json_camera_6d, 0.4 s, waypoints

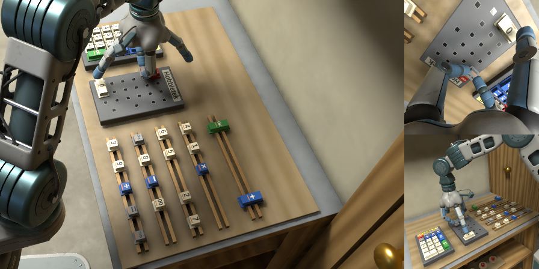R -133 -157 1069, -10 57 81, -33 -79 52, 14, tips 0 -17 157, 107 0 151, 0 16 157, -107 0 150. Camera 865, 10 -57 -82
{"arm": {"position": [-0.133, -0.157, 1.069], "rotation": [-0.939, 0.216, -0.268, -0.329, -0.789, 0.518], "gripper": 0.014, "thumb": [0.000, -0.017, 0.157], "index": [0.107, 0.000, 0.151], "middle": [0.000, 0.016, 0.157], "ring": [-0.107, 0.000, 0.150]}}

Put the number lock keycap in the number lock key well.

{"arm": {"position": [-0.134, -0.156, 1.071], "rotation": [-0.939, 0.219, -0.266, -0.330, -0.792, 0.514], "gripper": 0.000, "thumb": [0.000, -0.014, 0.156], "index": [0.107, 0.000, 0.151], "middle": [0.000, 0.012, 0.155], "ring": [-0.107, 0.000, 0.151]}}
